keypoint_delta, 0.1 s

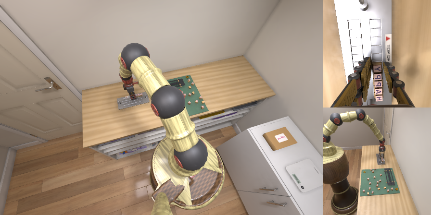R -243 973 646, -1 100 3, -29 -3 96, 28. Base. Camera 1015, 0 88 48, 100 0 0

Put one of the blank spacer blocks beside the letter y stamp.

R500490500 B500500500
